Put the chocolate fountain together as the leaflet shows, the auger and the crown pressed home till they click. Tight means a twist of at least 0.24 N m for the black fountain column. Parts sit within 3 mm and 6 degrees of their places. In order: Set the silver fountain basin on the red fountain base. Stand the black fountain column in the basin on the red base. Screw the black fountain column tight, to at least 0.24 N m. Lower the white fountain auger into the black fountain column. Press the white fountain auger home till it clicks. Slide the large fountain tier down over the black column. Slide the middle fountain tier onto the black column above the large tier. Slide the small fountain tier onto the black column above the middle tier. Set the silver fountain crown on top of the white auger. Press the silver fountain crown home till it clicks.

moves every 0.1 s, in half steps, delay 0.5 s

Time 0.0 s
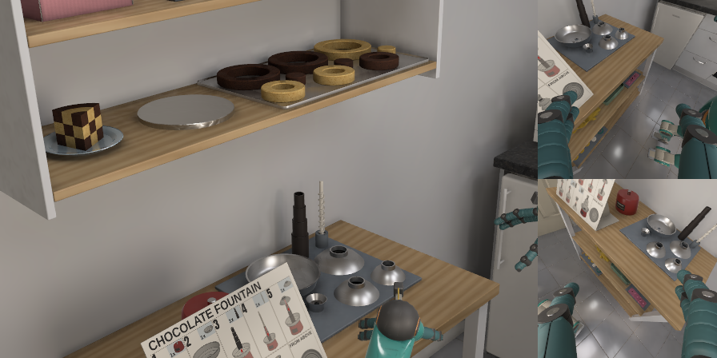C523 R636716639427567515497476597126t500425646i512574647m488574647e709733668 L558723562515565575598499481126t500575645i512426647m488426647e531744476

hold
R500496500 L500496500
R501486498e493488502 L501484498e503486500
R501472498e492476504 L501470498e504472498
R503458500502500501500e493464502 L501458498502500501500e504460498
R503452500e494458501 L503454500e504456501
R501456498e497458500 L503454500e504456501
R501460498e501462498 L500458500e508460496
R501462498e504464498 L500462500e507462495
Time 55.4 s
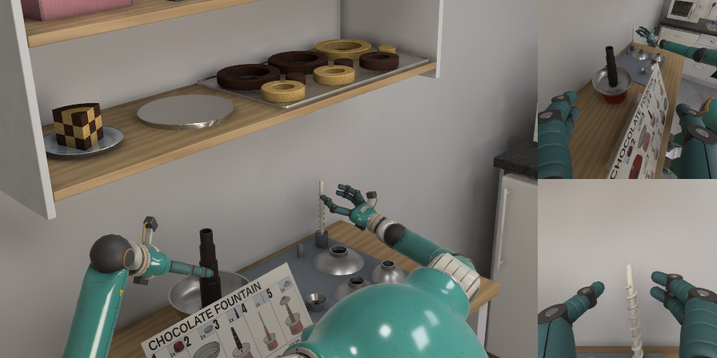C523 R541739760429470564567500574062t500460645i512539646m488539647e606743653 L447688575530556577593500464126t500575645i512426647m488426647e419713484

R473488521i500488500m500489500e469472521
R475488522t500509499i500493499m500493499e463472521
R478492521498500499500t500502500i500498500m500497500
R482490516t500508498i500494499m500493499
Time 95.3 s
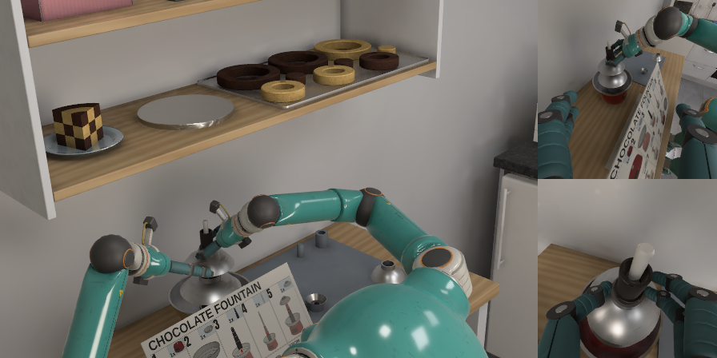C523 R457722651440563549549481585045t500472646i512539646m488528648e555701660 L447688575530556577593500464126t500575645i512426647m488426647e419714484

hold
Rt500501500m500498499
R503500499m500499500
R506498496t500499500i500501500m500501500
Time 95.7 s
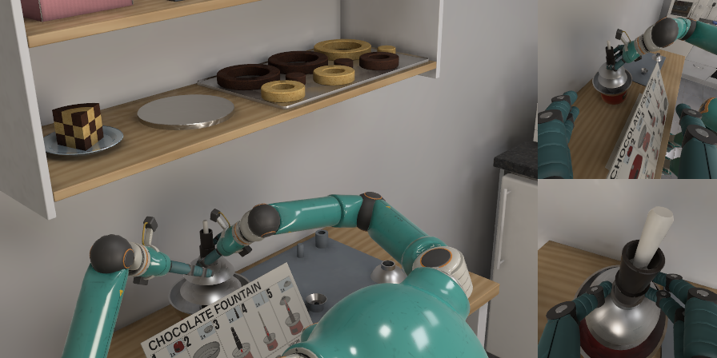C523 R457725651440563549549481585045t500471646i512539646m488529648e556703660 L447688575530556577593500464126t500575645i512426647m488426647e419714484

R522494490t500498500i500503500m500501500
R545490482498502499500t500497500i500504500m500502500
R572486485496506500500t500496500i500505500m500504500
R594484495491508501500t500489499i500509500m500512499
R600486515489508500500i500506500m500510499
R601490535486510498500i500501500m500507499
R596498550486512498500i500496500m500502499
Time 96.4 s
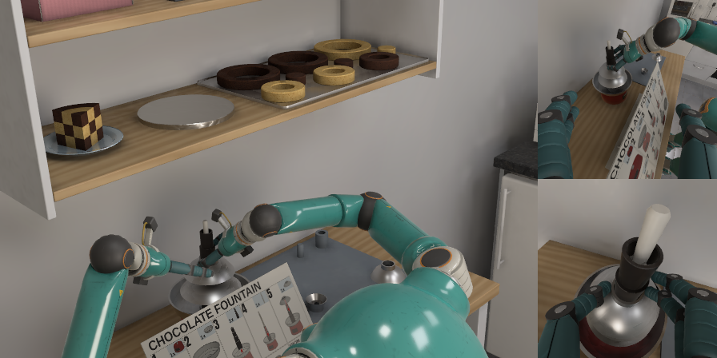C523 R460725649440563549549481585049t500469646i512540646m488531648e558702661 L447688575530556577593500464126t500575645i512426647m488426647e419714484

R592506555487514499500t500499500i500494500
R589514556490518498500i500495500
R587520557492520499500
R584526558496522498500
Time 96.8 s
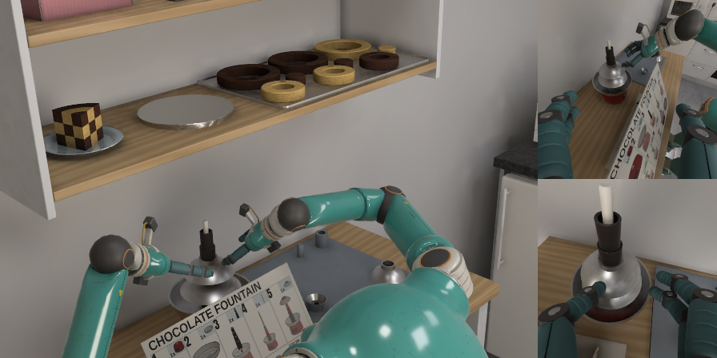C523 R480722650442566548554487583068t500459645i512548646m488540647e576700664 L447688575530556577593500464126t500575645i512426647m488426647e419714484

R583532560498524499500
R581536559500524500500
R580538556501524498500
R580538556503522499500
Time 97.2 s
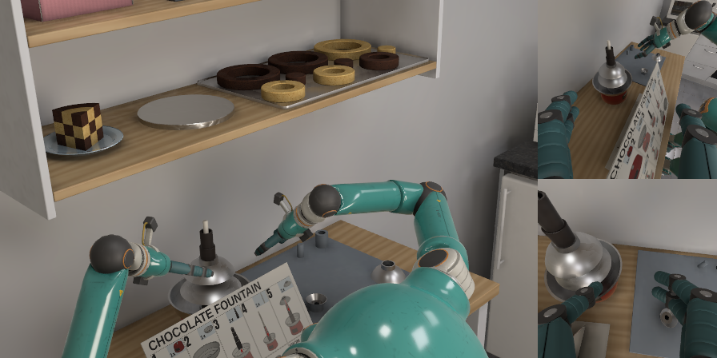C523 R498723660447570548562493578067t500458645i512543646m488541647e594699664 L447688575530556577593500464126t500575645i512426647m488426647e419714484

R580540556503522497500
R581540555505520498500
R581542555506520496500
R581542555506518496500
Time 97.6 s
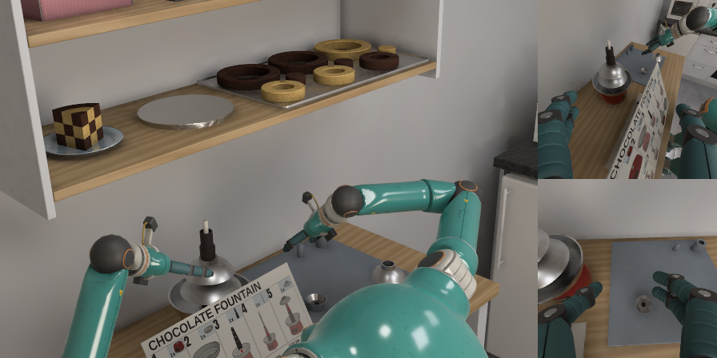C523 R518731674457571555575494565067t500458645i512542646m488541647e618695657 L447688575530556577593500464126t500575645i512426647m488426647e419714484

R581542555508518497500
R581542555509518495500
R582542553507516494500
R582542553507516494500
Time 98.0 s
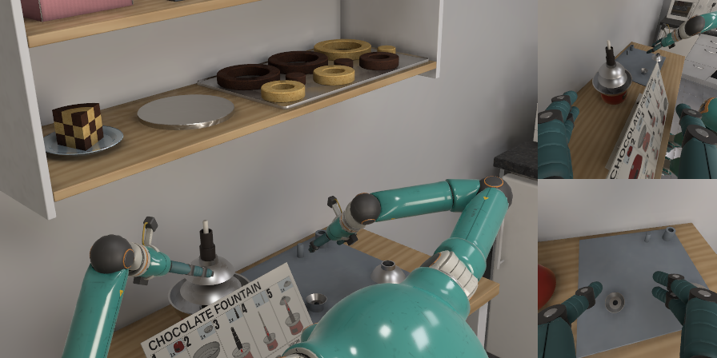C523 R536739686468570563585492553067t500458645i512542646m488541647e630688648 L447688575530556577593500464126t500575645i512426647m488426647e419714484

R582544553507518494500
R578546551507518494500
R571544548504516495500
R554536536503512497500
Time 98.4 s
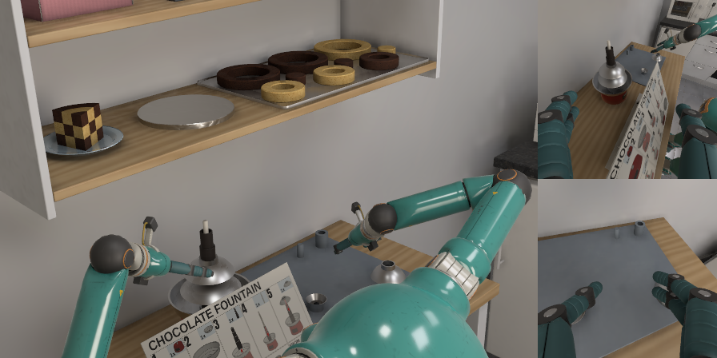C523 R551747697477568570590487542067t500458645i512542646m488541647e634683643 L447688575530556577593500464126t500575645i512426647m488426647e419714484

R535526524501510498500
R518514510
hold
hold
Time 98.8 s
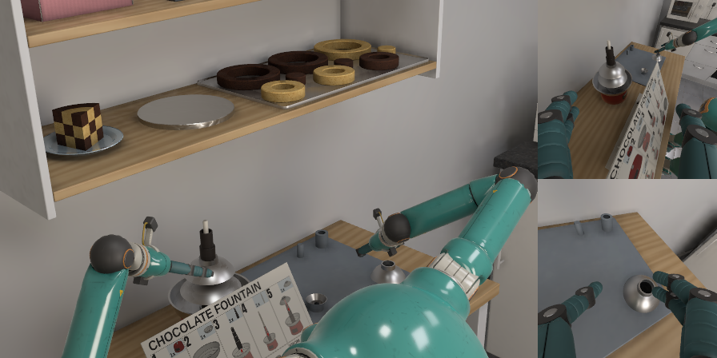C523 R571758709490565575594481528067t500458645i512542646m488541647e636681641 L447688575530556577593500464126t500575645i512426647m488426647e419714484

hold
R499514506t500505500i500495500m500495500
R499528513
R498538514t500505500i500495500m500495500
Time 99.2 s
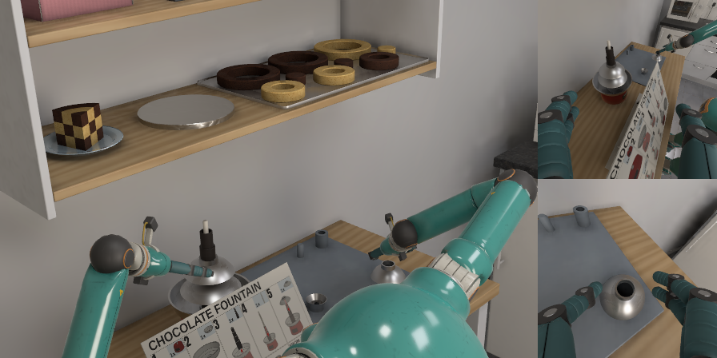C523 R578763714495565576595480523067t500458645i512542646m488541647e636683641 L447688575530556577593500464126t500575645i512426647m488426647e419714484

R498538514t500503500
R499534513t500515498i500489499m500489499
R500528511t500506500i500496500m500496500
R499518506t500498500i500500501m500501500
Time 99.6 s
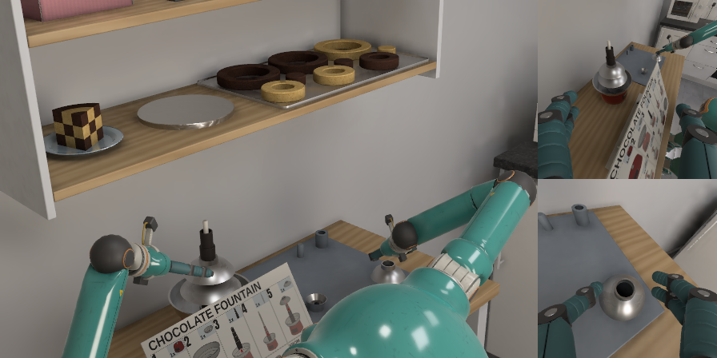C523 R578765714495565576595480523063t500460645i512539646m488539647e636684642 L447688575530556577593500464126t500575645i512426647m488426647e419714484

Rt500493501i500504501
Rm500503500
hold
Rt500509500i500502499m500490500
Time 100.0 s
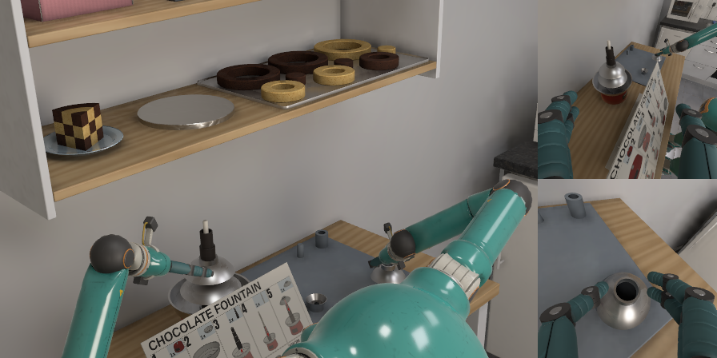C523 R578773718495565576595480523043t500471645i512531646m488531646e635692646 L447688575530556577593500464126t500575645i512426647m488426647e419714484

Rt500511500m500488500
Ri500501500m500490500
Rt500505500
Rt500505500m500495500
Rt500507499m500492499
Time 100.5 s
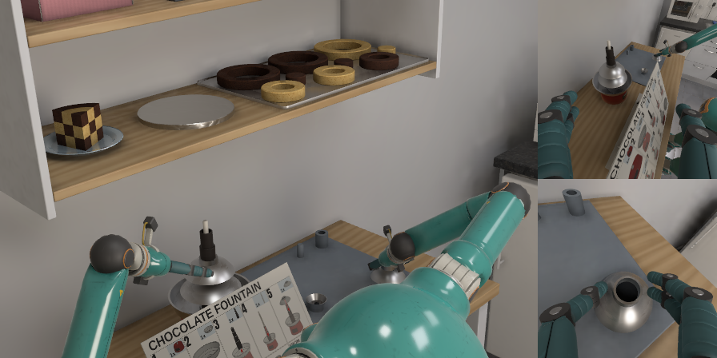C523 R578774718495565576595480523053t500465646i512535647m488534646e635693646 L447688575530556577593500464126t500575645i512426647m488426647e419714484

Rt500509498m500489499
Rt500510497m500486497
Rt500511497m500484496
Rt500511496m500481494
hold
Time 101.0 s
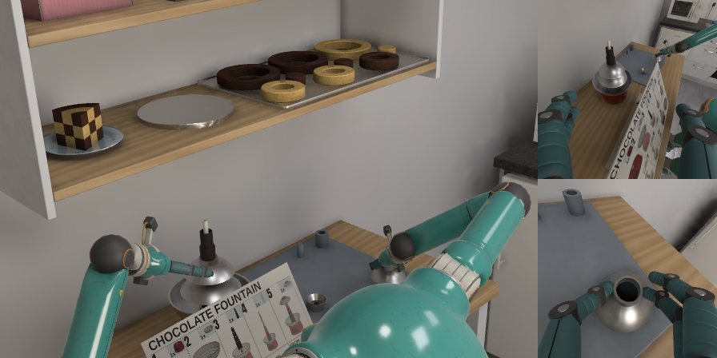C523 R578774718495565576595480523040t500474646i512536647m488526647e635693646 L447688575530556577593500464126t500575645i512426647m488426647e419714484

hold
R500488500
R500474500
R499460502
R500458500
R500464500
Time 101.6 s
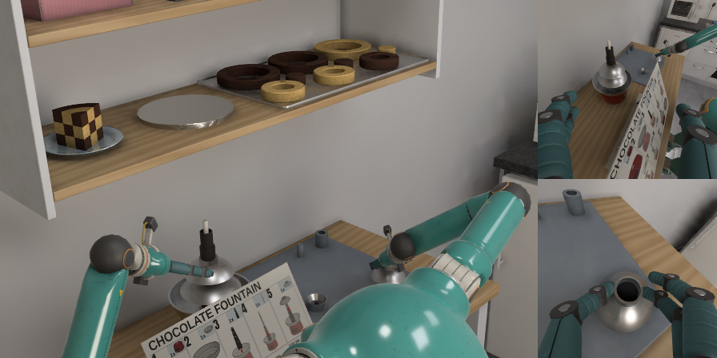C523 R578774718495565576595480523038t500475646i512536647m488525648e635693646 L447688575530556577593500464126t500575645i512426647m488426647e419714484

R500476500
hold
R500496500
hold
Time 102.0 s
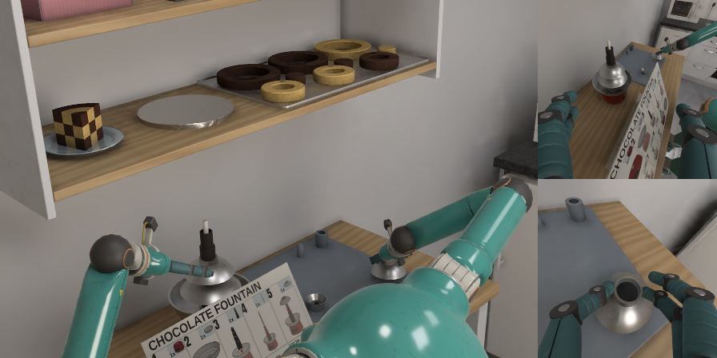C523 R578768718495565576595480523038t500475646i512536647m488525648e635689645 L447688575530556577593500464126t500575645i512426647m488426647e419714484

hold
R486482492502496501500
R470464483502490501500
R452444470501486498500
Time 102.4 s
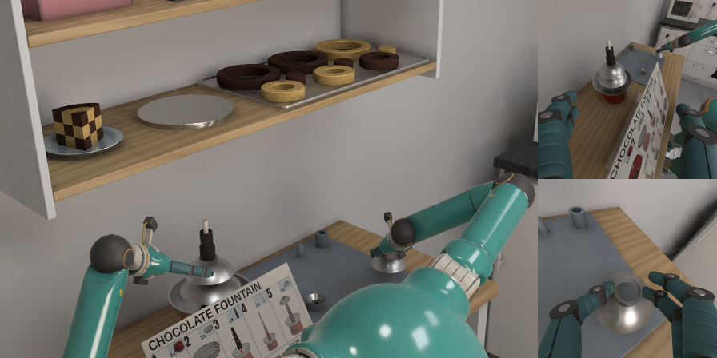C523 R578764718495565576595480523038t500475646i512536647m488525648e636686643 L447688575530556577593500464126t500575645i512426647m488426647e419714484

R437432460500484500500
R430428455500484500500
R427430451500484500500
R426432450500484500500
R426432450500484500500
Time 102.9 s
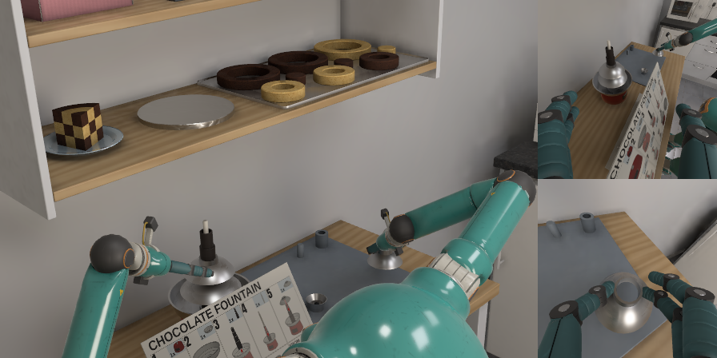C523 R573759716492564576594480527038t500475646i512536647m488525648e636684642 L447688575530556577593500464126t500575645i512426647m488426647e419714484

R424432450500484500500
R424434450500486500500e471524533
R423436452500486500500e458530541
R419434450502486501500
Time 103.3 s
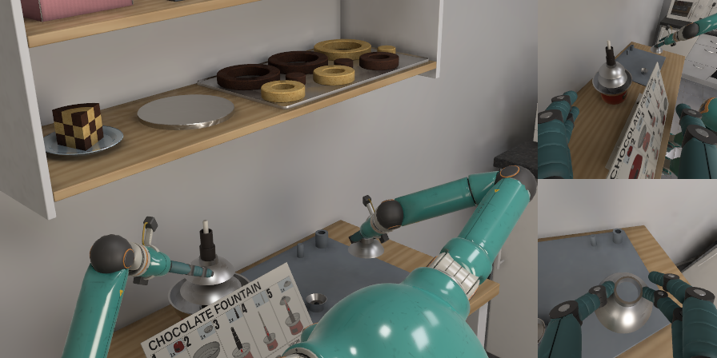C523 R556742704482564575590479539038t500475646i512536647m488525648e635681642 L447688575530556577593500464126t500575645i512426647m488426647e419714484

R420436448500486500500
R419436450500486500500
R419436450500486500500
R421440451502486501500
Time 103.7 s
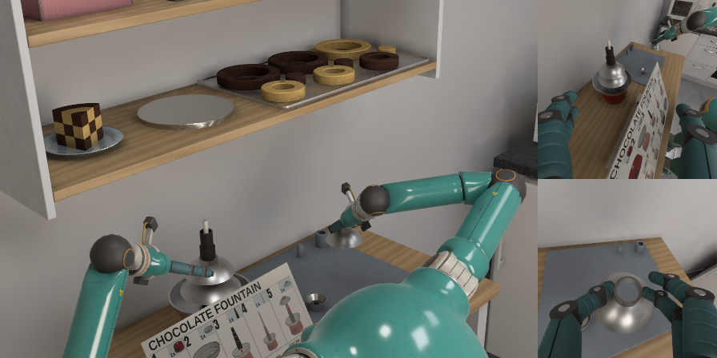C523 R539727694474564572585479549038t500475646i512536647m488525648e629686648 L447688575530556577593500464126t500575645i512426647m488426647e419714484

R419440450502486501500
R417440451499488502500
R417442451499488502500
R417444451500486500500e407458499
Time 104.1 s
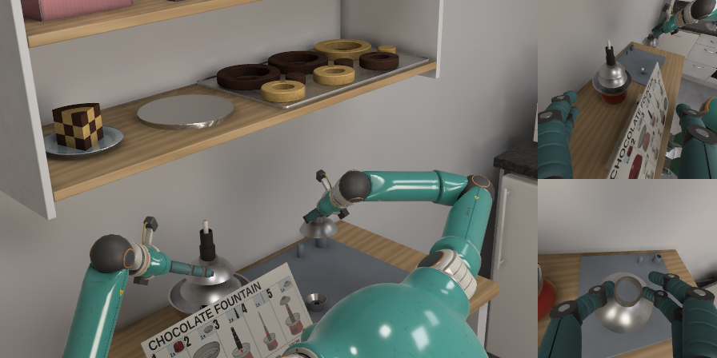C523 R522714683467564569579479557038t500475646i512536647m488525648e612693659 L447688575530556577593500464126t500575645i512426647m488426647e419714484

R417444451502486501500e417446490
R415444450502486501500e422442484
R411450449500486500500e419454480
R410458452499486502500e416466477
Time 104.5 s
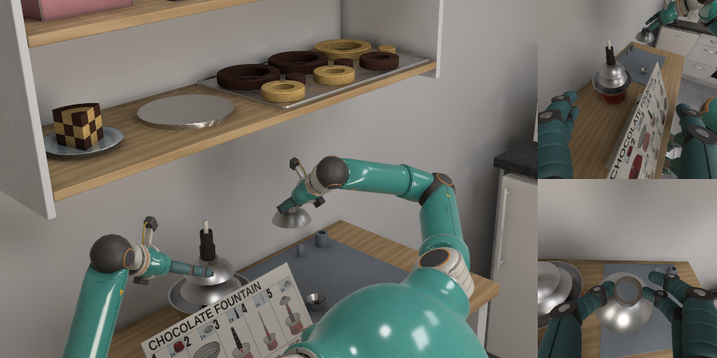C523 R504701672460563566573479565038t500475646i512536647m488525648e590691664 L447688575530556577593500464126t500575645i512426647m488426647e419713484

R408470456501486503500
R411484464502486501500
R415500470502486501500
R425520476501486503500
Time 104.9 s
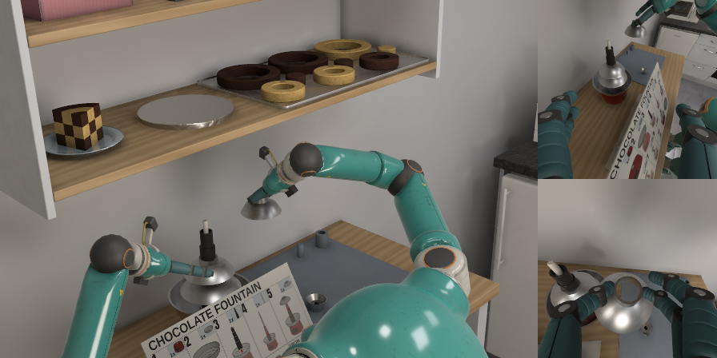C523 R485689662454563562567478571038t500475646i512536647m488525648e572680661 L447688575530556577593500464126t500575645i512426647m488426647e419713484

R445532485501486503500
R465538491500486500500
R484550497500490500500
R496558500
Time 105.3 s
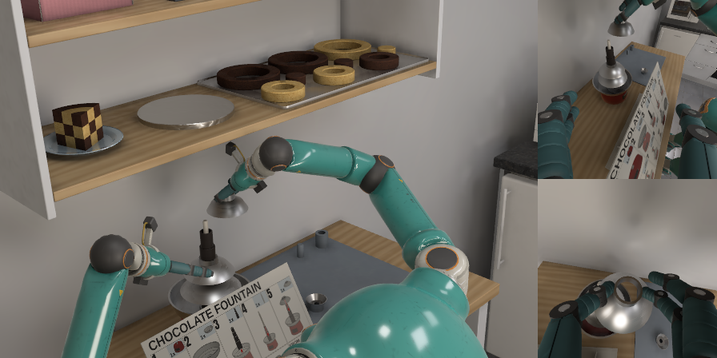C523 R466686653448563558559478578038t500475646i512536647m488525648e556677655 L447688575530556577593500464126t500575645i512426647m488426647e419714484

R500554500
R500540500
R500522500
hold
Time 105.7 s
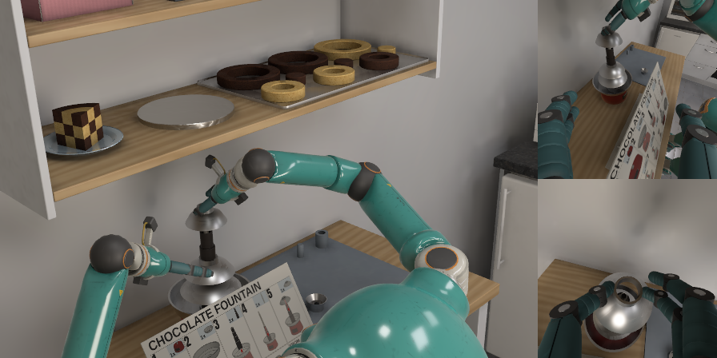C523 R457694651442562553552478583038t500475646i512536647m488525648e552682655 L447688575530556577593500464126t500575645i512426647m488426647e419714484

hold
R503500499
hold
R502508501
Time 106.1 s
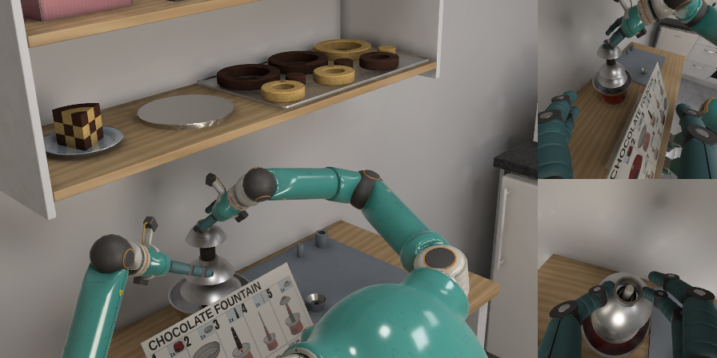C523 R457703651442562552551478583038t500475646i512536647m488525648e552687657 L447688575530556577593500464126t500575645i512426647m488426647e419714484

R500514500
R500522500
R500526500
R500532500
R500534500
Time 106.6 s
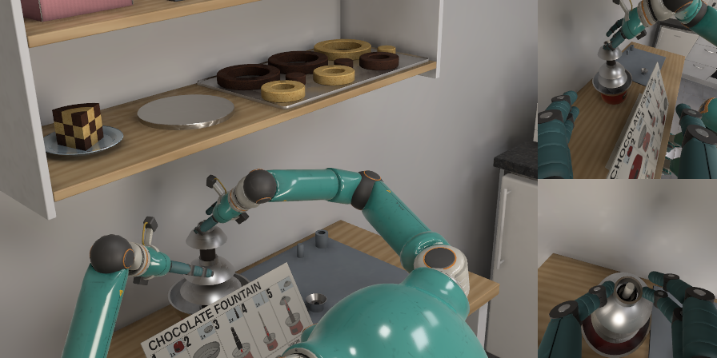C523 R457703651442562552552478583038t500475646i512536647m488525648e553687657 L447688575530556577593500464126t500575645i512426647m488426647e419714484

R500530500
R500524500
R501514498
hold
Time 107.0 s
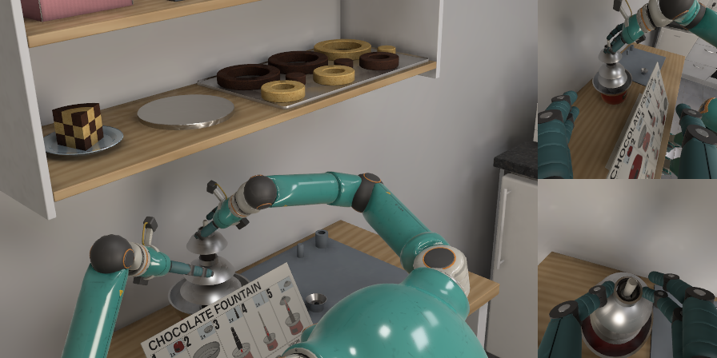C523 R457708651442562552551478583038t500475646i512536647m488525648e553690658 L447688575530556577593500464126t500575645i512426647m488426647e419714484

hold
hold
Rt500501500m500499500
R506498496t500500501m500499500
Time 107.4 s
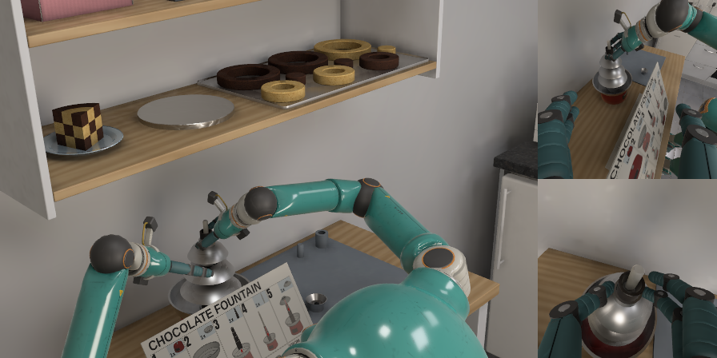C523 R457714651442562552551478583038t500475646i512536647m488525648e554693659 L447688575530556577593500464126t500575645i512426647m488426647e419714484

R523496488t500499500i500502500m500501500
R544492478497498501500t500498499i500503500m500502499
R573494477496494500500t500497499i500505500m500504500
R594496484493492501500t500487500i500510500m500513500
R602506505489488500500t500485500i500511500m500514499
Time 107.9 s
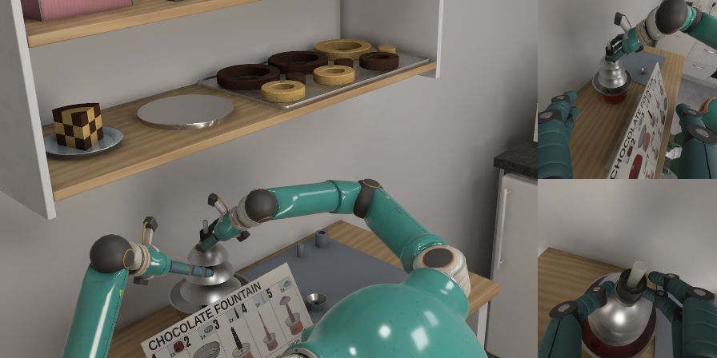C523 R457715650442562552551478583040t500474646i512536647m488526648e554693659 L447688575530556577593500464126t500575645i512426647m488426647e419714484

R602518526486486498500i500506500
R596530541486486498500i500500499
R589540547487486499500t500498500i500496500m500502500
R581552550492486499500i500494500
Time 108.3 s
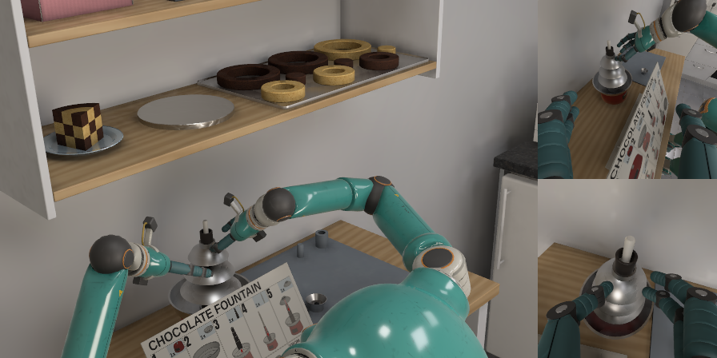C523 R472713646439563548549481585049t500470646i512541647m488531648e565693662 L447688575530556577593500464126t500575645i512426647m488426647e419714484

R571562552494488498500i500496500
R565570552499490497500
R561576550503490499500
R559578545504490500500
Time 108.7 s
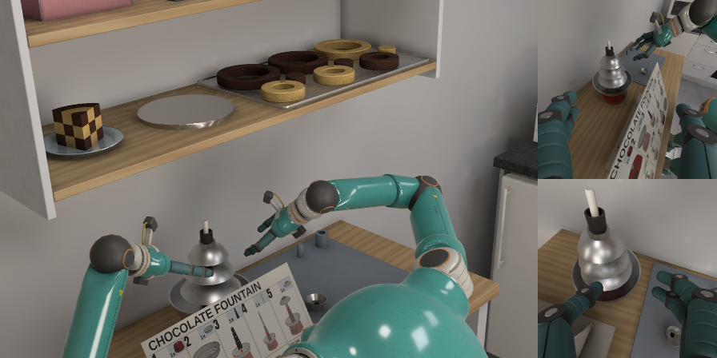C523 R492720653435568535539490591068t500458646i512545646m488541647e596695664 L447688575530556577593500464126t500575645i512426647m488426647e419714484

R558580542509490499500
R560582539511490500500
R558584538511488500500
R554582536509490499500
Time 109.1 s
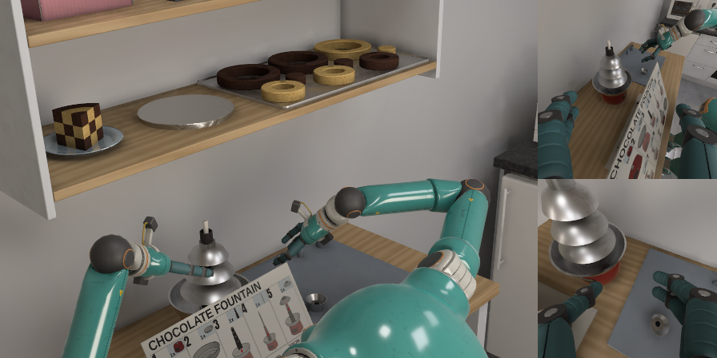C523 R507734664434569529531491595067t500458646i512542647m488541647e620695656 L447688575530556577593500464126t500575645i512426647m488426647e419714484

R549578532507492499500
R537560525504494500500
R525544517502496501500
R512522507
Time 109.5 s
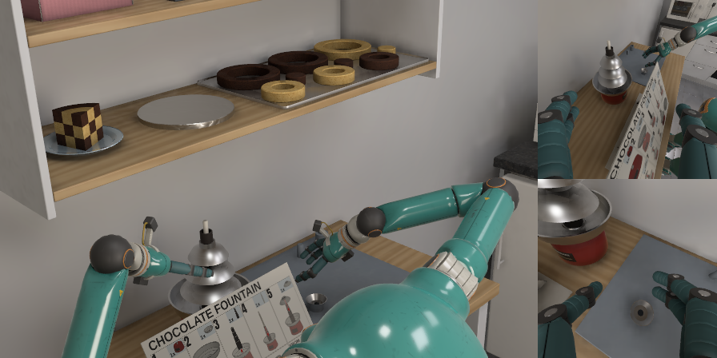C523 R518750671432567528525486596067t500458646i512541647m488541647e629691650 L447688575530556577593500464126t500575645i512426647m488426647e419714484

R504506502500498500500
hold
hold
R495514502t500501500
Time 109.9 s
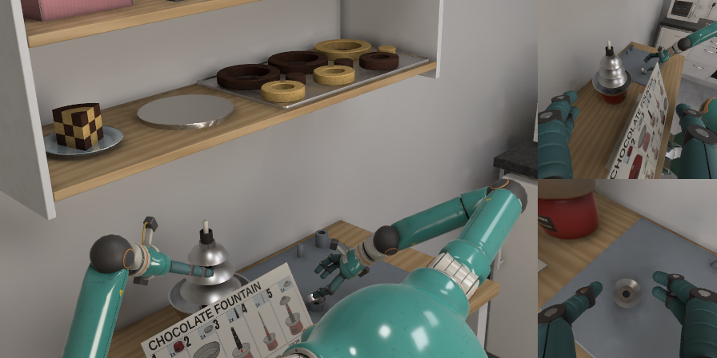C523 R528765677430566526518481596067t500458646i512541647m488541647e634691647 L447688575530556577593500464126t500575645i512426647m488426647e419714484

R490526502t500505500i500496500m500496500
R489534504t500501500i500499500m500499500
R491534505i500499500
R489534504e491532511
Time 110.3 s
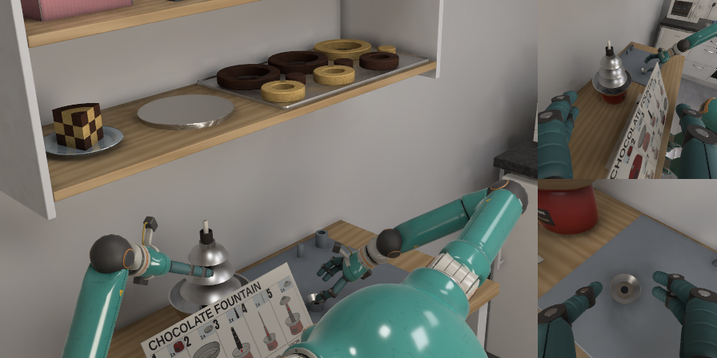C523 R529766678430566526518481597067t500458646i512541647m488541647e634691647 L447688575530556577593500464126t500575645i512426647m488426647e419714484

R489534504e489532510
R490532502e490530509
R494526504e493524506
R497518501e494518504
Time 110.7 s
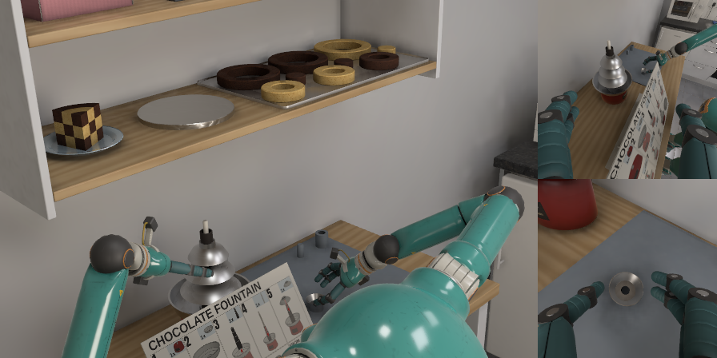C523 R527773678430566525517481597063t500460646i512540647m488540647e632698649 L447688575530556577593500464126t500575645i512426647m488426647e419714484

Re497508501
hold
hold
Ri500503500m500483500
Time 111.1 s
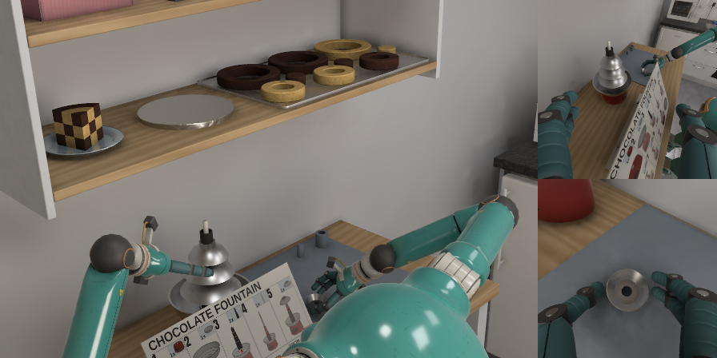C523 R525779679430566526517481597064t500459646i512540647m488540647e630704651 L447688575530556577593500464126t500575645i512426647m488426647e419713484

Rt500519500
Rt500521500
hold
Rt500509499
Rt500509498m500494498
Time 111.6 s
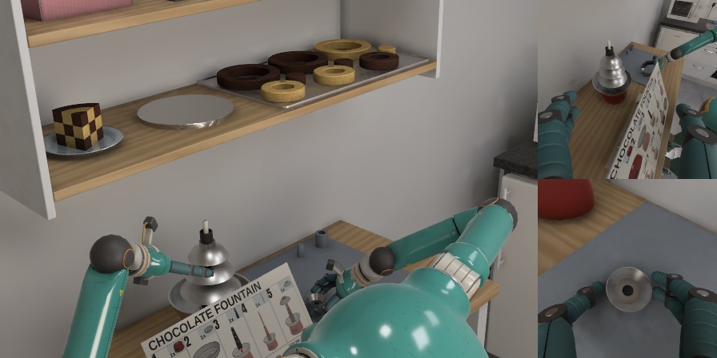C523 R525780679429566525517482597063t500460645i512540647m488540647e630705651 L447688575530556577593500464126t500575645i512426647m488426647e419714484

Rm500490497
Rm500486496
Rm500482495
Rm500479494
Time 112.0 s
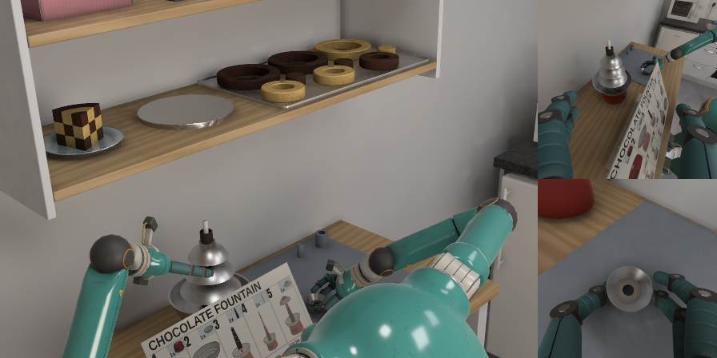C523 R525780679430566526518481597041t500476646i512542647m488527647e630705651 L447688575530556577593500464126t500575645i512426647m488426647e419714484

Rm500478493
hold
R500498500
R500488500
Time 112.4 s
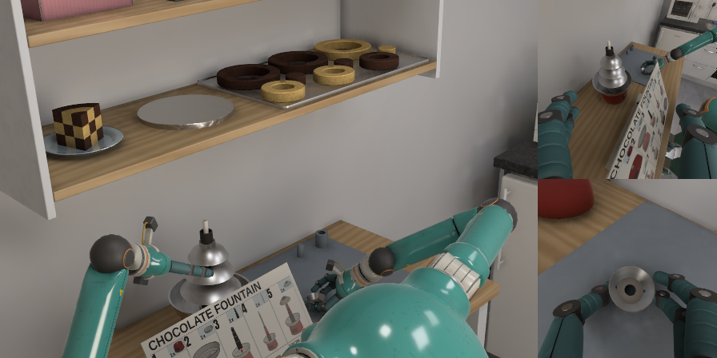C523 R525780679430566526518481597040t500478646i512542647m488527647e630705651 L447688575530556577593500464126t500575645i512426647m488426647e419713484

R500474500
R500464500
R501460498
R501466498
